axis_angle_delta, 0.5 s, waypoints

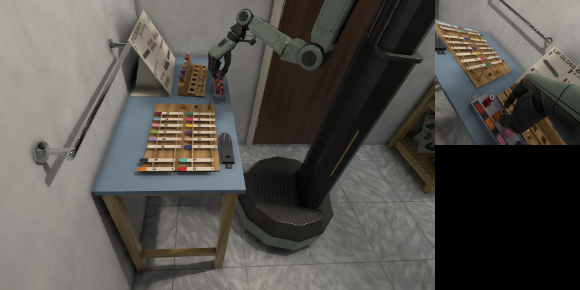R 483 -111 859, 0 0 -100, 83 56 0, 7, tips 19 37 149, 21 75 150, 8 53 89, -14 48 79. Base. Camera 328 937 1415, 9 -71 -69, -98 -18 6

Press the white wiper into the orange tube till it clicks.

position: -0.5 -0.7 0.6; rotation: -0.33 -0.84 -0.44 0.1; gripper: 0.8; thumb: 0.0 0.0 0.0; index: -0.1 0.0 0.0; middle: 0.0 0.0 0.0; ring: 0.0 0.0 0.0
base: 0.0 0.0 0.0
